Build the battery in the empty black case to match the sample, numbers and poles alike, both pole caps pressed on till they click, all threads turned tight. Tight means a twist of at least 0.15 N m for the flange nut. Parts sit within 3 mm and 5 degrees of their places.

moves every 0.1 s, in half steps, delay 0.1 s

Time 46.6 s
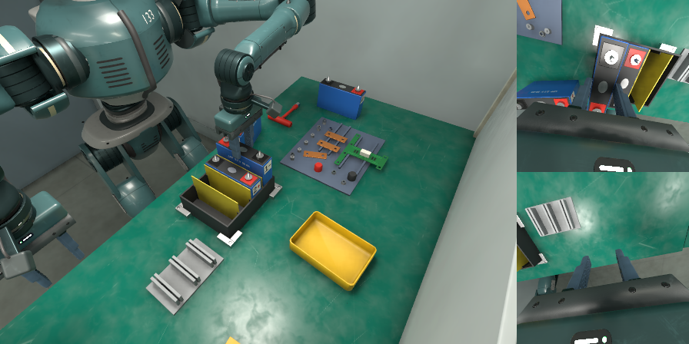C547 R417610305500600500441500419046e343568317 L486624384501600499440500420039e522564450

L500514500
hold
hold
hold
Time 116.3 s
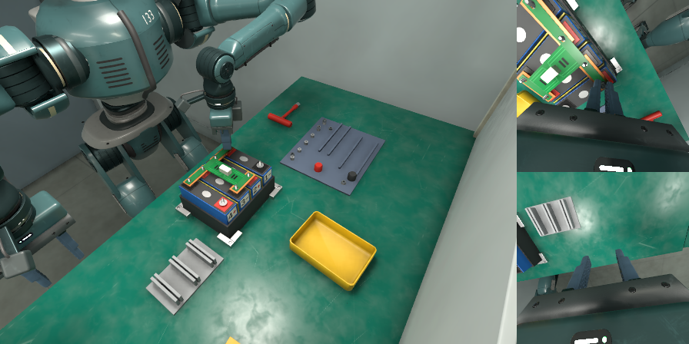C547 R417610305500600500441500419046e343568317 L476625392500600500497500600009e522561451

L500500500500572500500
L500500500500604500500
L500500500500614500500e500502498
L500500500500614500500
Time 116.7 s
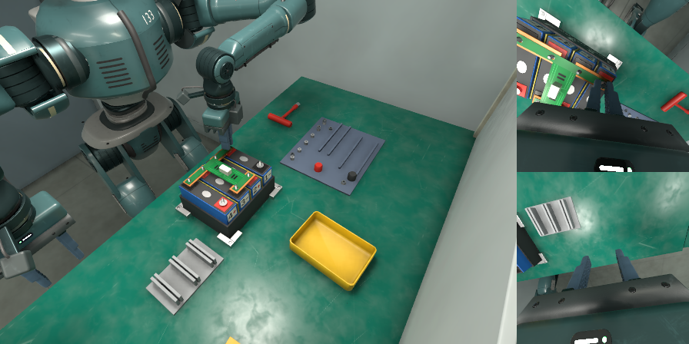C547 R417610305500600500441500419046e343568317 L476625392501600500542500591009e522562451

L500500500500614500500
L500500500498614500500
L500500500498612500500
L500500500500614500500
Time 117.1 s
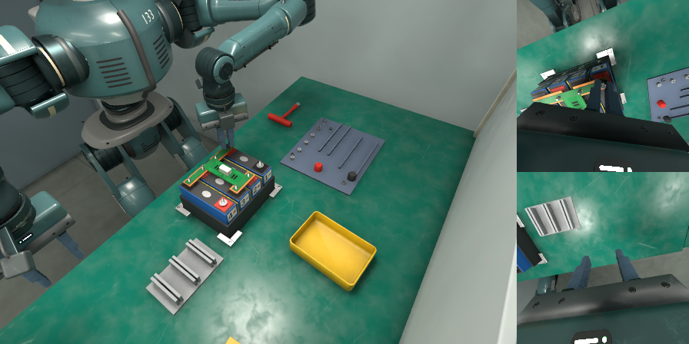C547 R417610305500600500441500419046e343568317 L476625392501600500593499536009e522564451

L500500500500616500500e500502500
L500500500498614500500
L502500500498614500500
L502500500500614500500
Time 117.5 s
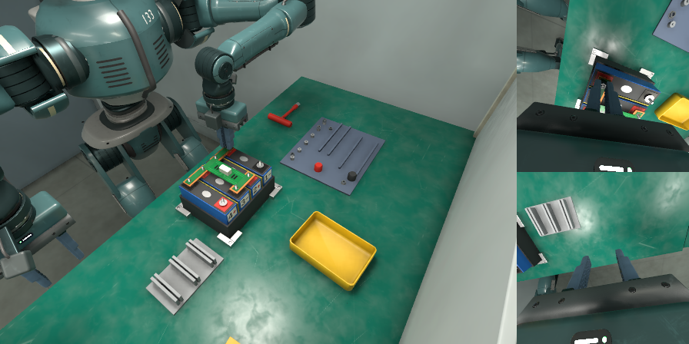C547 R417610305500600500441500419046e343568317 L475626392501600500588499452009e522565451

L502500500500616500500e502500504
L500500500498614500500
L500500500498614500500
L500500500500614500500
